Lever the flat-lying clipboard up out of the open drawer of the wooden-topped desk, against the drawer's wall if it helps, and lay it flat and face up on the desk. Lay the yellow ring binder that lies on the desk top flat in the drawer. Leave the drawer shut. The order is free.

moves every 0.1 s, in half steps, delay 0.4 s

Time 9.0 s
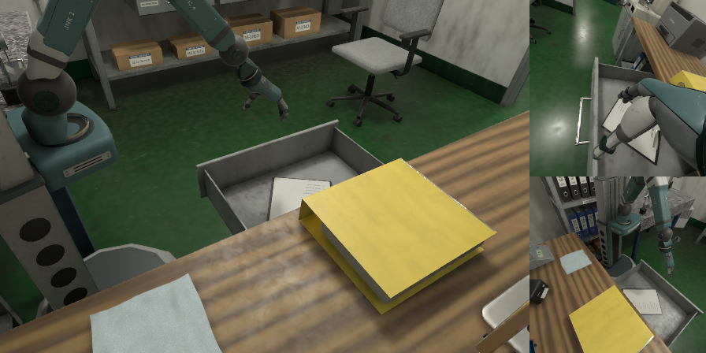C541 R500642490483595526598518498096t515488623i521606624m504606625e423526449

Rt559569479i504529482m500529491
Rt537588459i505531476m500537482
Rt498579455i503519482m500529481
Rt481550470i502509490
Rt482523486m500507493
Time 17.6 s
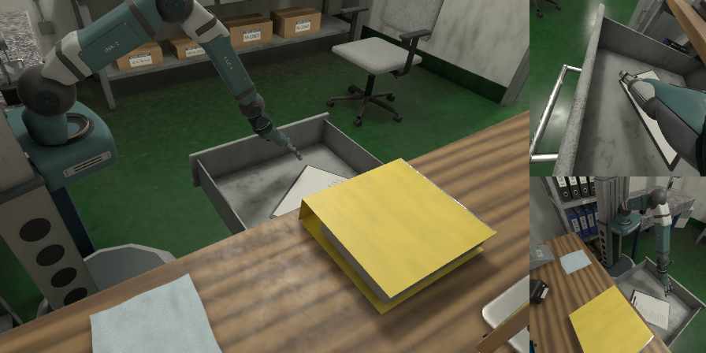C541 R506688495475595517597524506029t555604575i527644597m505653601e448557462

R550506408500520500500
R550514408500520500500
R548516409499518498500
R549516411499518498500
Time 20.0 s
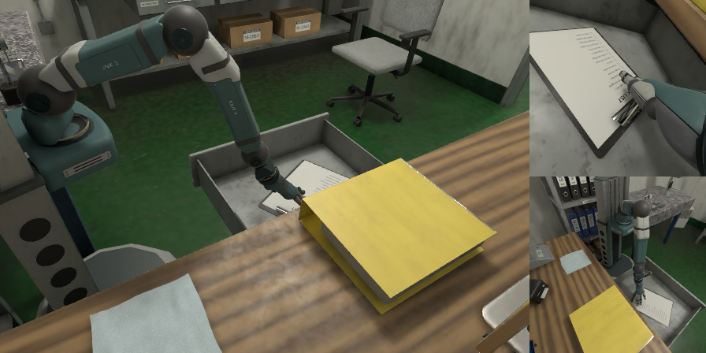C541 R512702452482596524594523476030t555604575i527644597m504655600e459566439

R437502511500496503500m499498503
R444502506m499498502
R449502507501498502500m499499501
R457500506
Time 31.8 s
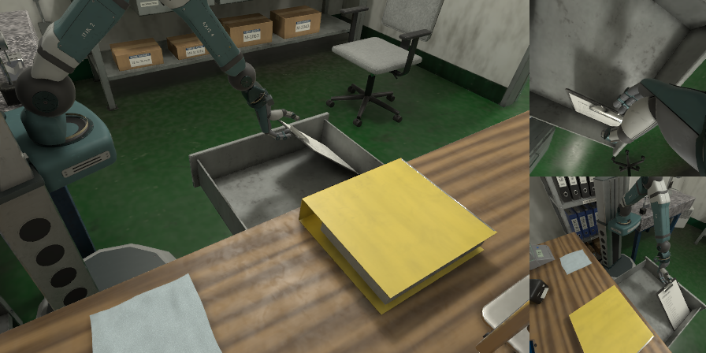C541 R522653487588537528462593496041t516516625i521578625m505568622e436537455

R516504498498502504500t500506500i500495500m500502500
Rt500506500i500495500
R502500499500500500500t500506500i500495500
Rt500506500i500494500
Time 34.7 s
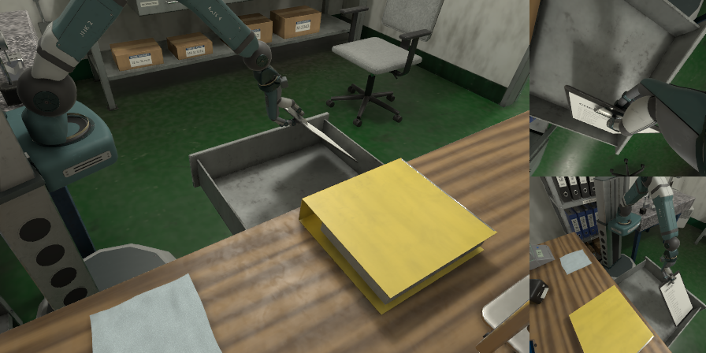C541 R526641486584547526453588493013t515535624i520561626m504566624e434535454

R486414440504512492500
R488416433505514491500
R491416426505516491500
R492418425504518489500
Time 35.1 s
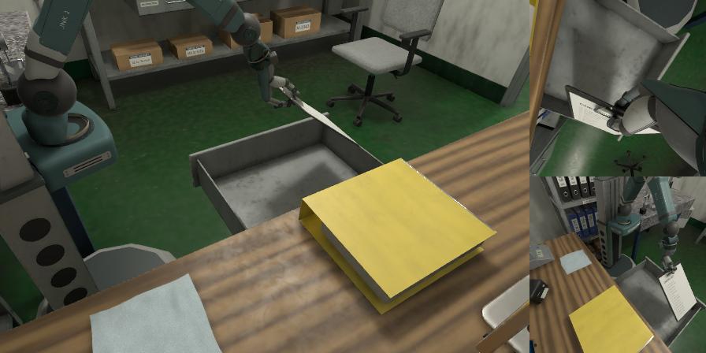C541 R521622479587544523456590497013t515535624i520561626m504566624e421524447

R491420423505518491500
R490422422504520492500
R488428416505522493500
R483438410506526498500
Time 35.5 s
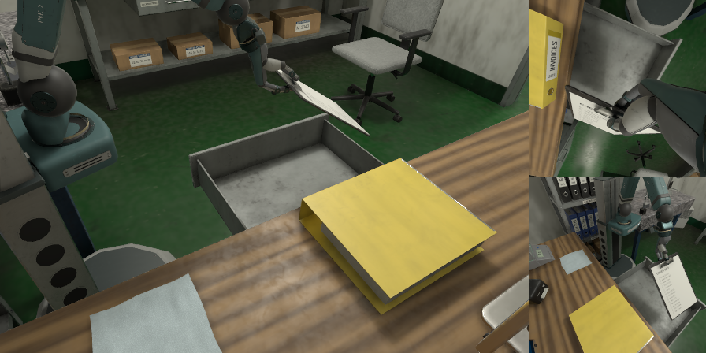C541 R518603464592537514462592504013t515535624i520561626m504566624e407517439

R478448403507528502500
R474458401507532505500
R472470403507534509500
R472480403509536511500
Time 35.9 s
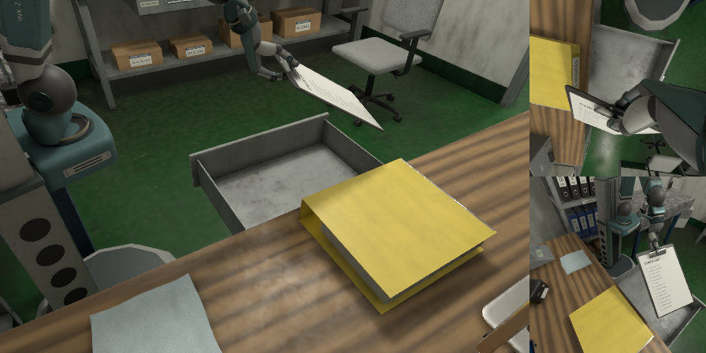C541 R516587447595532501468594513013t515535624i520561626m504566624e394513434

R472490405508536514500
R471496411508534514500
R472498413508534514500
R472498413508536514500
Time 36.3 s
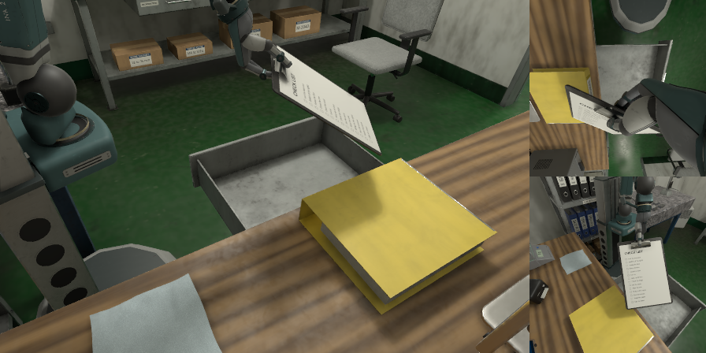C541 R509579426591538481467591526013t515535624i520561626m504566624e387512431

R473498414510536513500
R472500415510536513500
R472500415510536513500
R473498417509536511500
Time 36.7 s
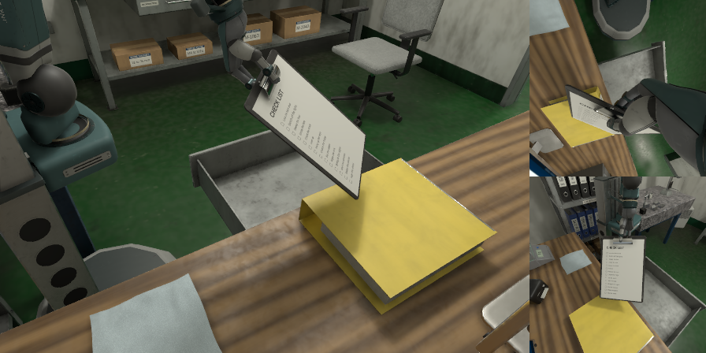C541 R503578407579549463466585540013t515535624i520561626m504566624e387512430

R474500418509536511500
R473502420509536508500
R475504423509536508500
R476506427508536507500
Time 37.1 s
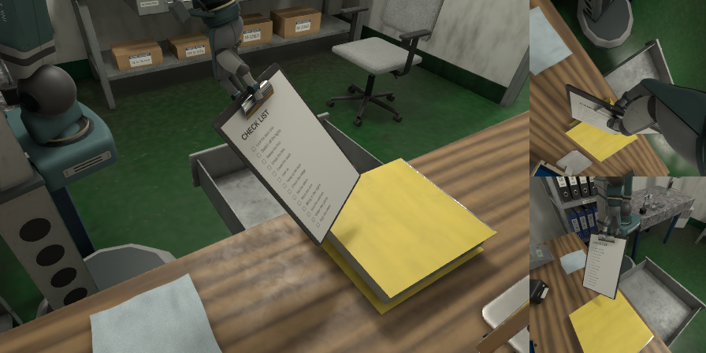C541 R496579389561559448470579554013t515535624i520561626m504566624e390512428

R477508434507534505500
R478508443505532503500
R485504458504524502500
R492502473503514500500
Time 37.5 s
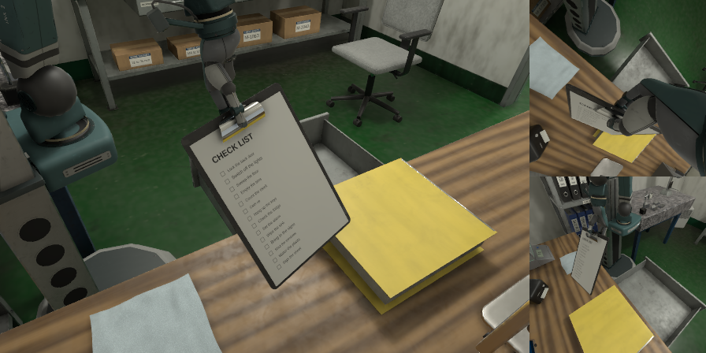C541 R490580372541567438481573566013t515535624i520561626m504565624e396514424

R496500488500506500500
R496500495
hold
hold
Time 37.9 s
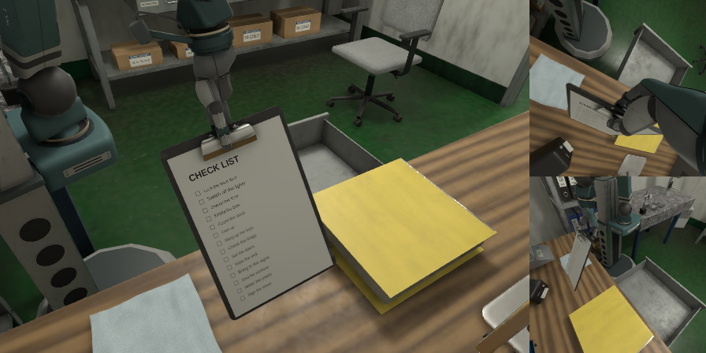C541 R486581362526571434493569572013t515535624i520561626m504565624e400515420

R504510502501500502500
R510524503502498503500
R518540504503498508500
R522552506505496509500
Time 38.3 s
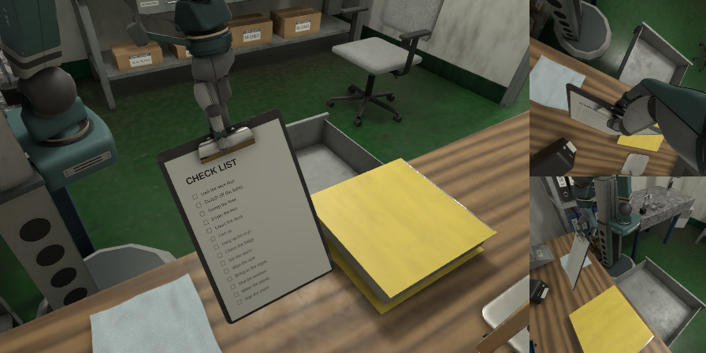C541 R486581360525571434494569572013t515535624i520561626m504565624e401515419

R522556506505496509500t505527488i500478491m500493498
R517554505502498506500
R506548508502498503500
R500542513501496502500
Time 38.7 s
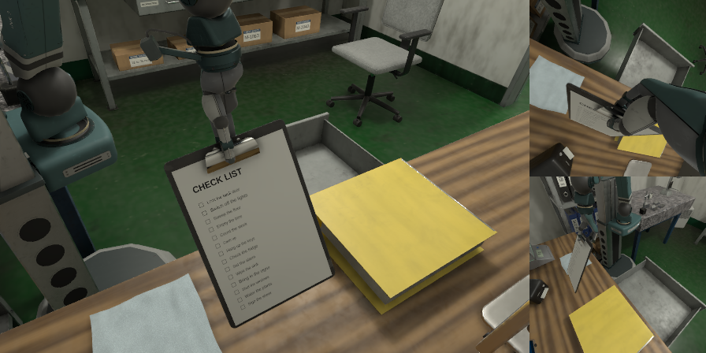C541 R488588361523573436491567574013t515536624i520561626m504565624e404517417

R494538525500492500500
R491540537500488500500
R490540543500486500500
R492542545500484503500
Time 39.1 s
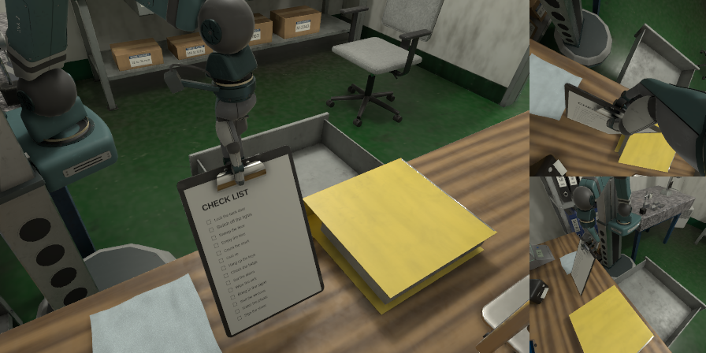C541 R491600363521576438486565575013t515535624i523561626m504566625e411520414

R490542543500484503500
R490542543500484503500t504525489i496477490m501491496
R490542543500486503500
R493540543500486503500
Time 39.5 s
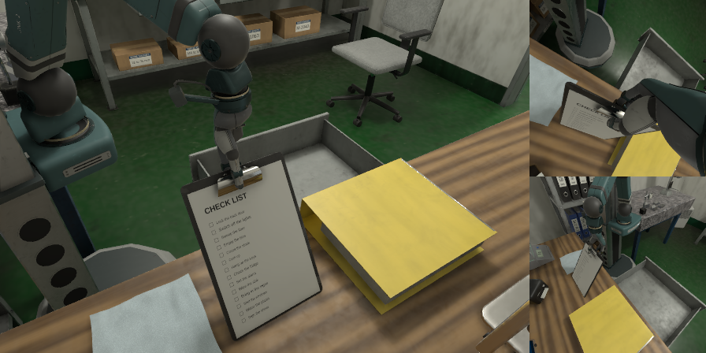C541 R489608370526576440479565573012t515536624i523561626m504566625e410519417

R494532535500488503500
R495522526501492502500t506522491i504477491
R497512515
R501504507501498502500i504475489
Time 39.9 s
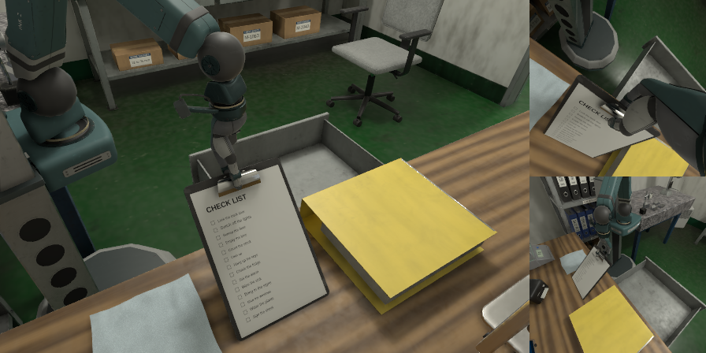C541 R487618379531576443470564570011t514538623i516563626m504565625e410518419

Ri502473488m500492496
hold
Rt498522491i492476490
hold
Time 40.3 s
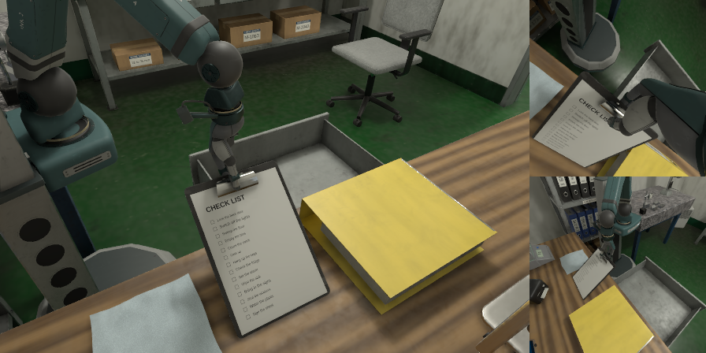C541 R487622384534577445466564569011t517539623i521564627m505566625e410518420

Rt498522491i493474488
R501500502
hold
hold
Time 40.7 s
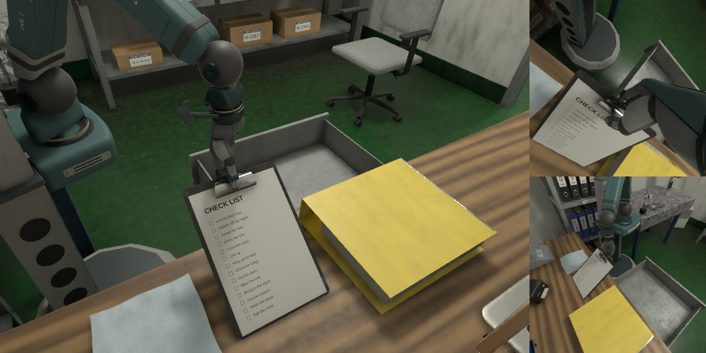C541 R487622384534576445466564569011t519538623i525563627m505566625e410518420

R498512504500498500500t499511496i496486495m500496498
R496524508499498496500t499500500i499500500m499500500
R493536511498498494500t500498500i500502500m500502500
R491546512498500494500t500496501i501503500m500504500
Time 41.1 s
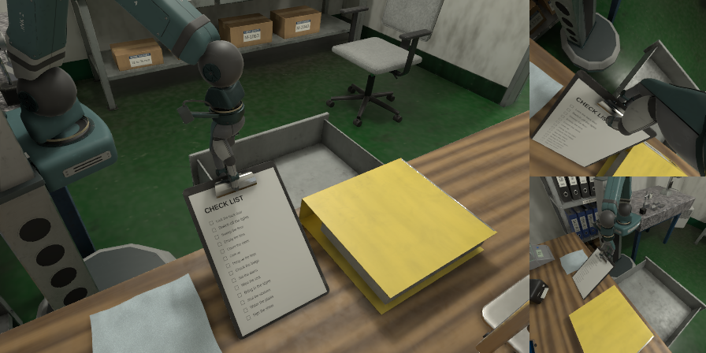C541 R487622384534577445466564569011t520538623i526563627m505566625e410518420

R493552511498500494500t499488501i500512499m500510500
R495552507497498492500t497471501i498522498m500521500
R495550504497498492500t497464501i498532497m500526501
R497550500498500494500t498468500i497540493m500527500
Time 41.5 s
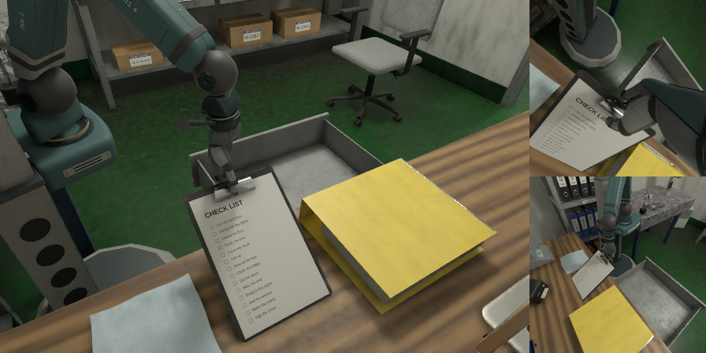C541 R486628385537574445468566568016t519536623i526566627m504568625e410518420

R500550497499500496500t499481499i494530492m500518499
R502548496t499488498i492517493m500510499
R502544493i493507495
R504540492501500502500i500493504
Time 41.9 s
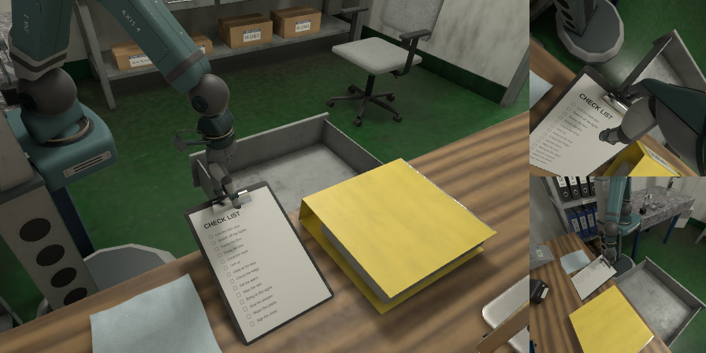C541 R485639386542571443471569566073t516505625i525595625m504592626e414520420

R505536493501500504500
R503532498502500506500i502490505
R501526502503502508500i503491504
R501518504503502508500i502493503
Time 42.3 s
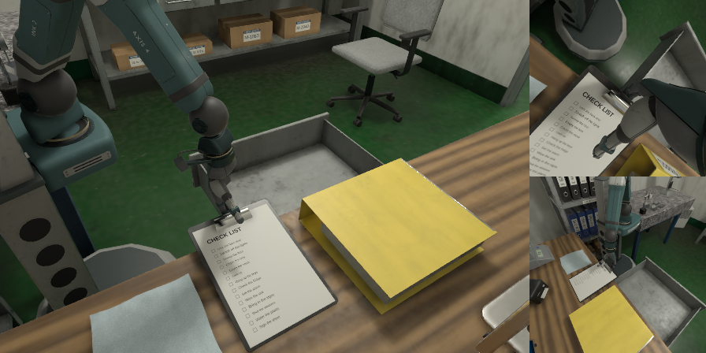C541 R485649385542570443472570566096t515489623i517619617m504607625e420523417

Ri502494502
hold
R500500500t500499500i500499500
Ri500501500
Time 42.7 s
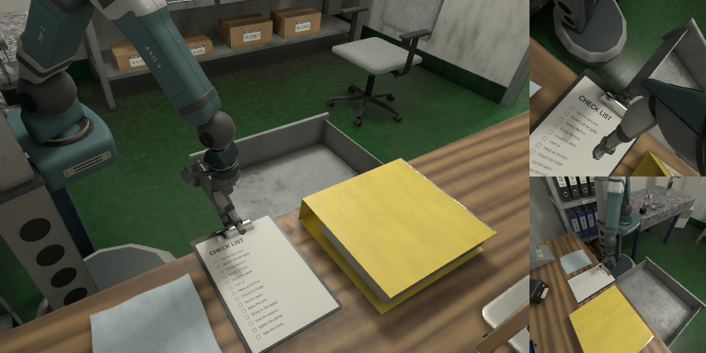C541 R486656384538574444469567567096t515488623i521607624m504607625e427528414

Ri500502500
hold
hold
R499500498i499501500
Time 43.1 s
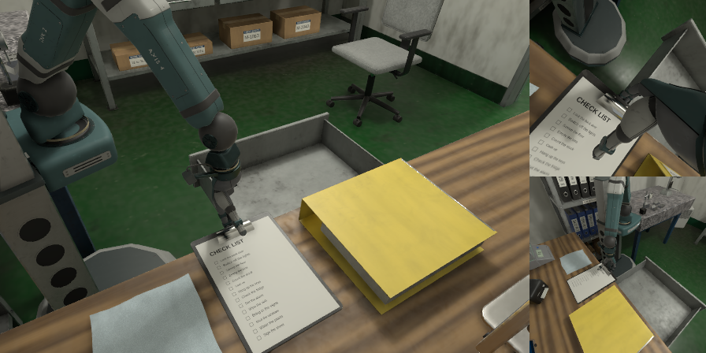C541 R486656385537574444469567568096t515488623i522604625m504607625e427528414

hold
hold
hold
R501498504501498504500
R501496507503496510500
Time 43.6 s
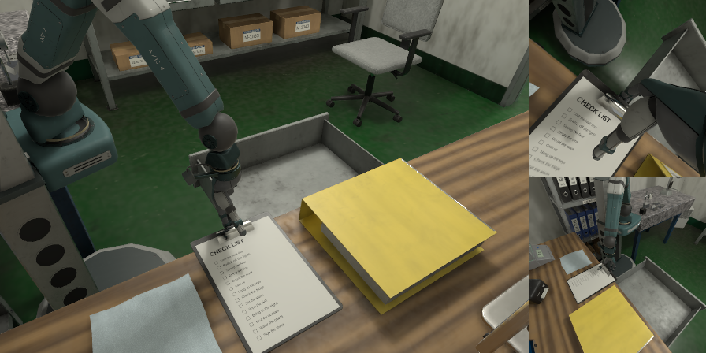C541 R486656384537574444469567568096t515488623i521605624m504607625e427528414

R503494510508496519500
R507492512509494528500
R512490503509496528500
R516490488507498522500
R519492475505498513500
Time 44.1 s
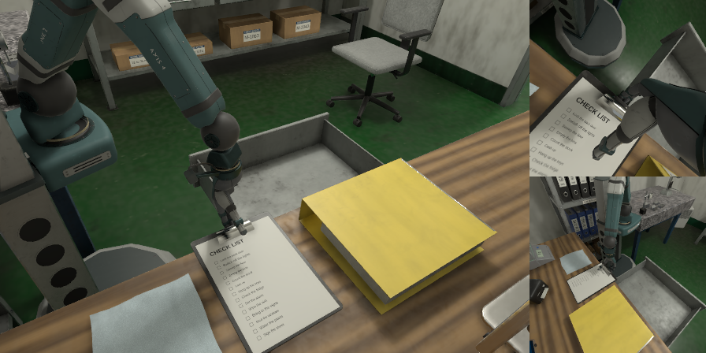C541 R486656385536576446465565568096t515488623i521606624m504607625e428529414

R521496468503500508500
R523500467504500505500
R521498468502500503500
R514484482501500502500m500498500
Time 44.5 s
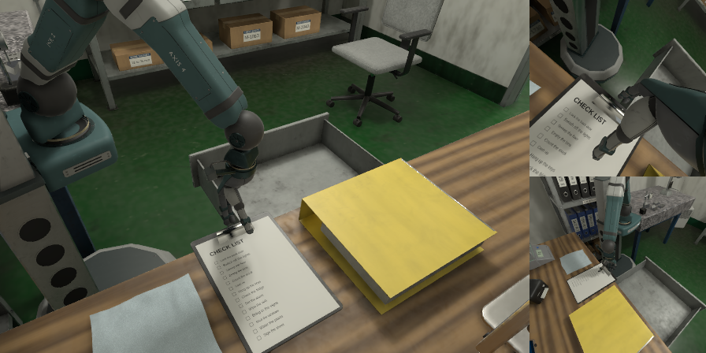C541 R487654386522585452452552570096t515488623i521606624m504607625e433533413

R508468497501498502500
R518452506501490502500
R539448508505480503500
R565456505508470507500
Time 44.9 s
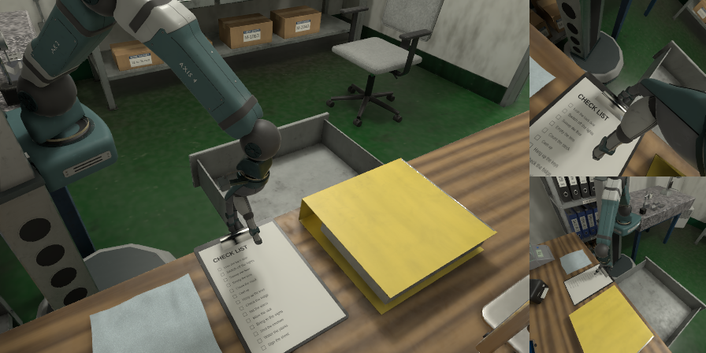C541 R492654379518587454449548571096t515488623i521606624m504608625e437538409

R585468502511464507500
R597482500511460507500
R597494500512460506500
R591510500512462506500
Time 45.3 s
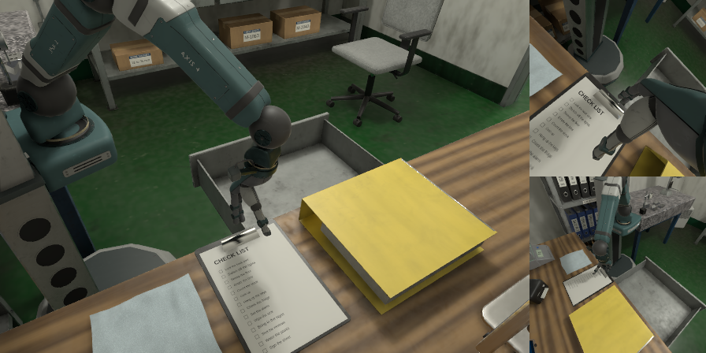C541 R496645379520588457443546568096t515488623i521606624m504606625e436537410

R581522500511466504500
R561524500508476504500m500501500
R538518500506486501500
R517510499502492499500
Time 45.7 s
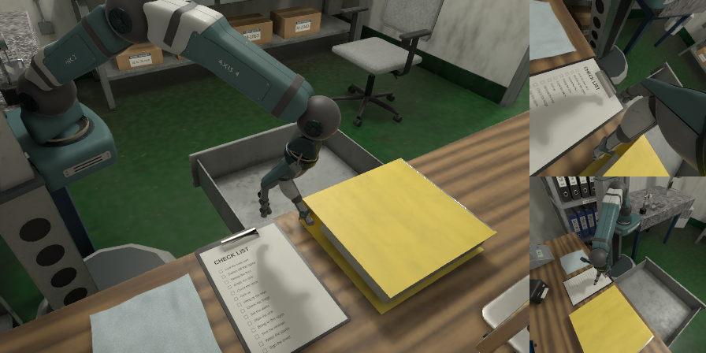C541 R518640380525593473421536550096t515488623i521606624m504606625e451557408

hold
hold
hold
hold
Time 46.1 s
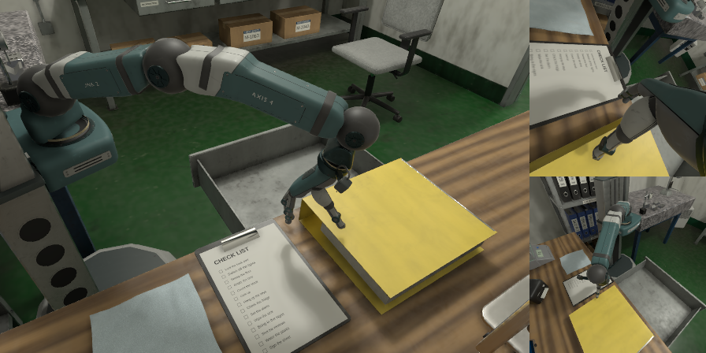C541 R529644380526595482414531540096t515488623i521606624m504606625e458572407

hold
Rt500499499i500502499
Rt500492496i500510495m500506497
Rt499485492i500518490m500514492
Rt500480487i500517488m500516489
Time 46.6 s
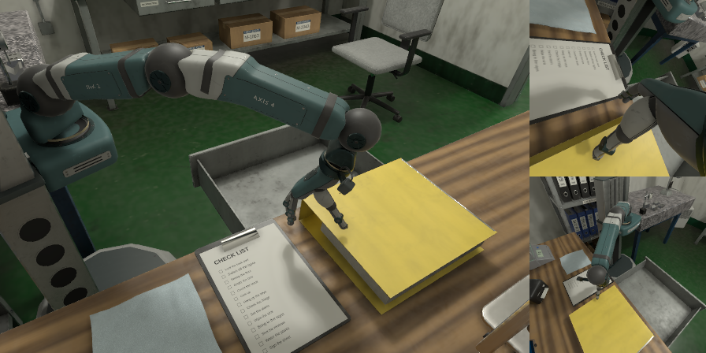C541 R530645380527595483413531539096t515488623i521606624m504607625e458573407

Rt498484488i500515488m500516488
Rt500491492m500512491
Rt501495495m500507494
Rt501498497i500501498
hold
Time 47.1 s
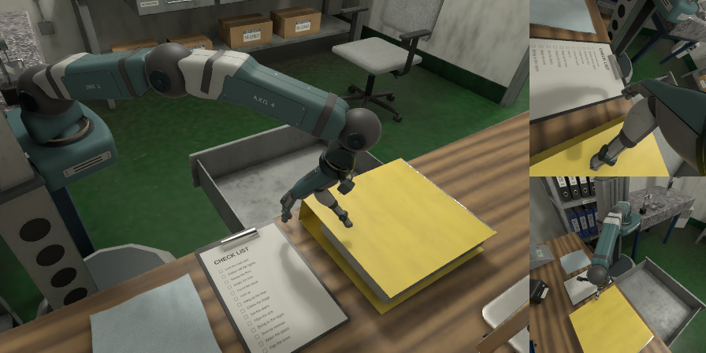C541 R530645380527595483413531539096t515474616i521621615m504619618e458573407

R500508500t500499499
R500518500
R500528500
R500532500
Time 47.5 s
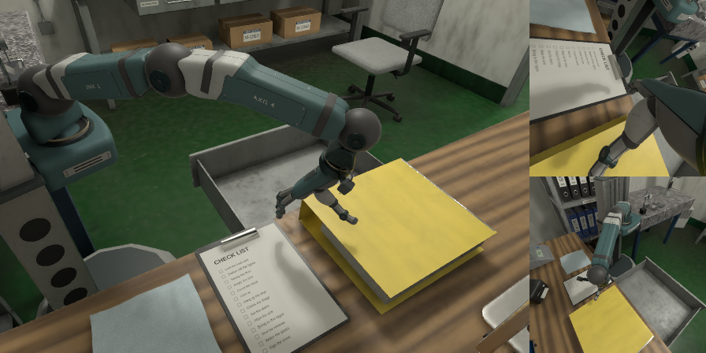C541 R530645380527595483413531539096t515464607i521630607m504630608e458573407

R500534500
R500536500
R498532504
R495526509
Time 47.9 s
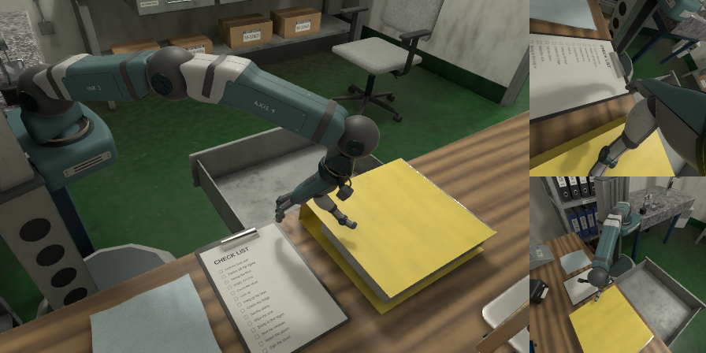C541 R530649380527595483413531539096t515464606i521630607m504630608e458574407

R489520521501496502500
R480516536501494504500
R471514553502492506500t494502502
R466514567502488506500t493503503
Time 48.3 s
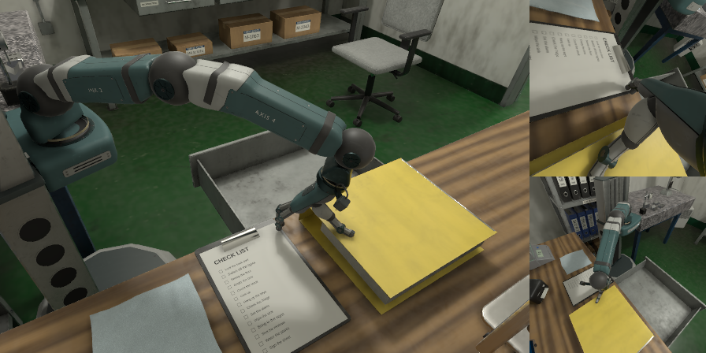C541 R530655381528594482414533539096t517463605i521630607m504630608e459577407

R465514573502486506500
R465514578502486509500
R463514582502484509500t489504504
R464516584502484509500t487504504
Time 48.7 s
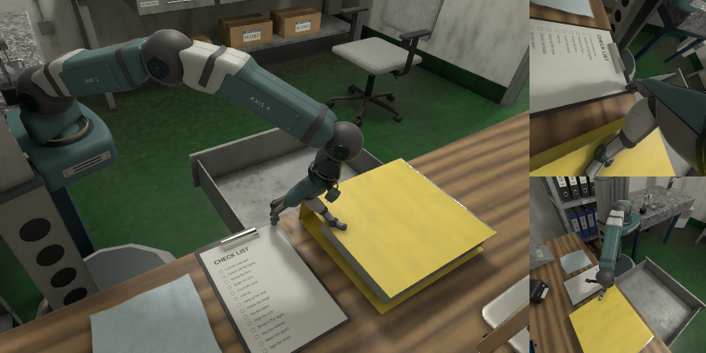C541 R527656387530594483413534536096t523462604i521630607m504630608e457568410

R464516581502482509500t484505504
R464516581502482509500t482505504
R464518581503482510500t481506505
R466518580501482512500t480506505
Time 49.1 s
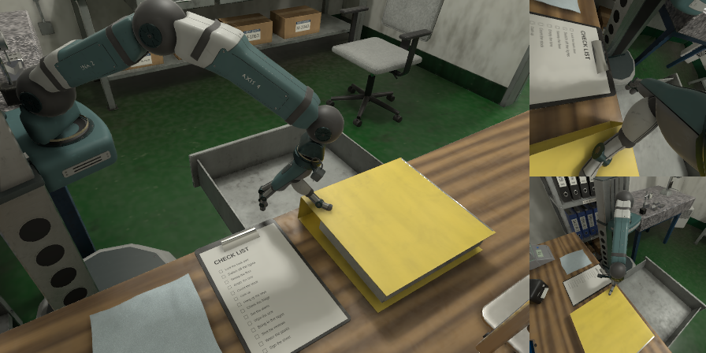C541 R520655401532594485411535529096t526462604i521630607m504630608e454557417

R474504561501484512500t479507505
R493470523t500499499
R497458500t508497498
R501466494
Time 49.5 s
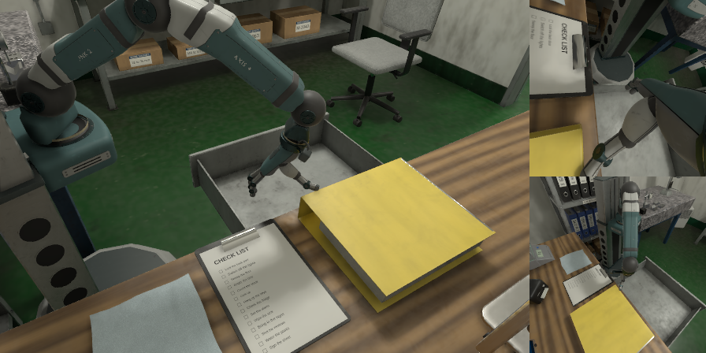C541 R513656415532594488408534520096t516464607i521630607m504630608e450549424

R502480496t505498498
Rt502499499
hold
R500500503
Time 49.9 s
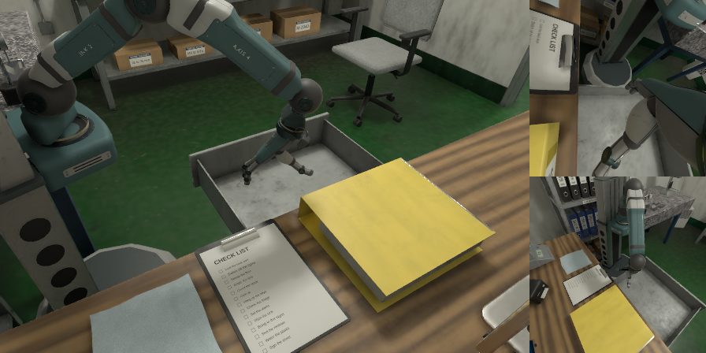C541 R511651421530595490406531516096t513465607i521630607m504630608e448546428

hold
R500488497499504498500
R504474492498512497500
R508448484492524493500
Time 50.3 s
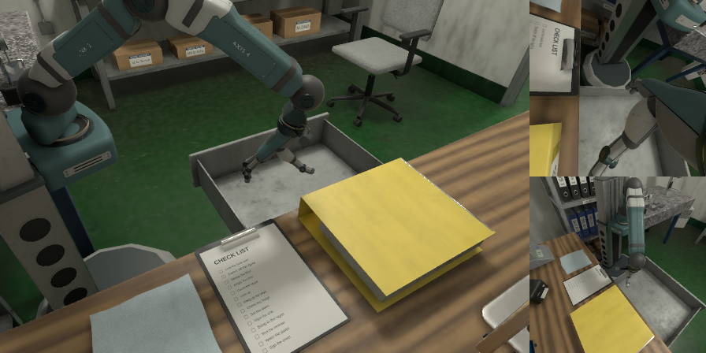C541 R511650420530595490406531516096t515464606i521630607m504630608e447545428

R516420475490536490500
R522414463486552488500
R528428455483566485500
R532454450484576482500
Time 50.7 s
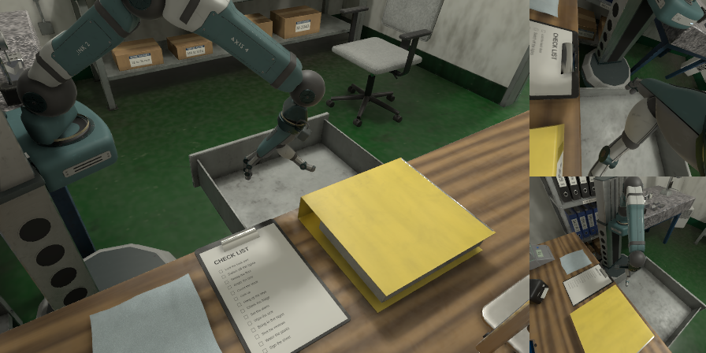C541 R512646419530594486408533521096t515464606i521630607m504630608e446544428

R532478450484578480500
R533494449487580480500
R533500449490580480500
R534502446492580481500
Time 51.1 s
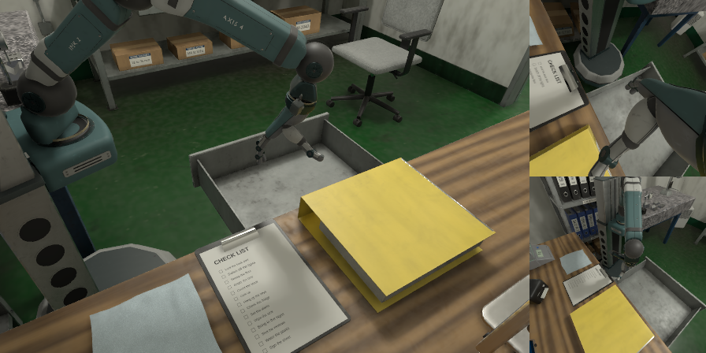C541 R517629410529588463427545552096t515464606i521630607m504630608e442539425

R534502446494580479500
R534502446497580480500
R534500446498580478500
R534500443500580477500
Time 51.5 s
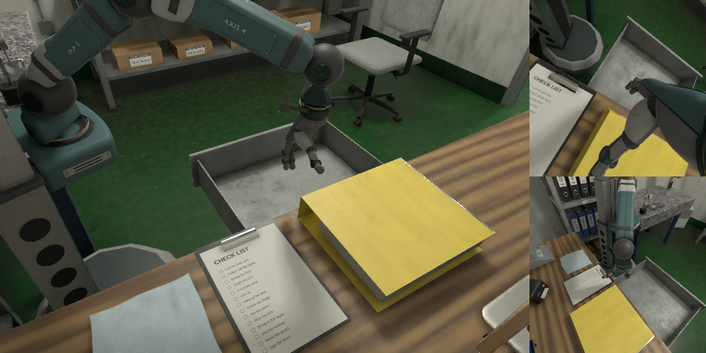C541 R524627397512581443476558577096t515464606i521630607m504630608e444542421

R533498441503578478500
R533498441504578476500
R533498441507580474500
R532498440510578474500
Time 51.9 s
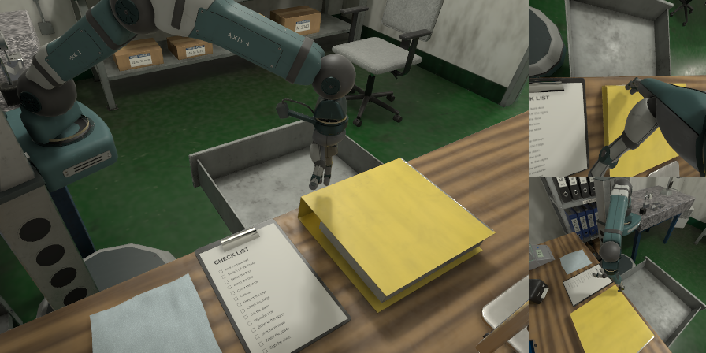C541 R531627384485580442539558571096t515464606i521630607m504630608e447548414

R529498439510576474500
R528498438513576472500
R528498438515576470500
R528506435518574471500
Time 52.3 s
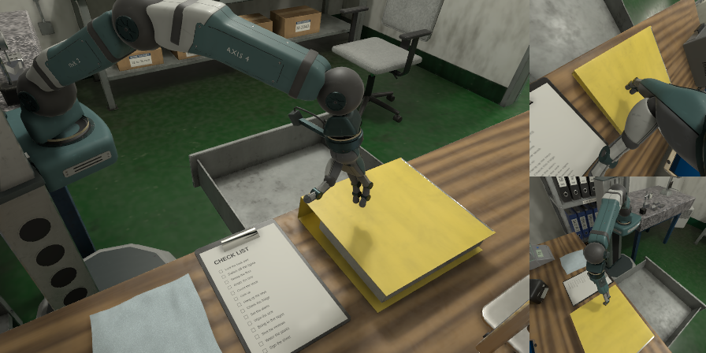C541 R537627372471587461582544537096t515464606i521630607m504630608e448553407

R530518431518572471500
R528538435515558473500
R525558445509538483500
R519560460505522491500
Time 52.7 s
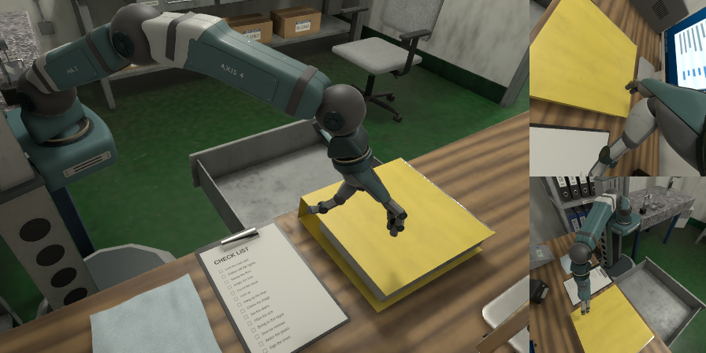C541 R543627361473595484596526495096t515464606i521630607m504630608e448555402

R513548475502510493500
R505526486500504497500
R501508494
hold
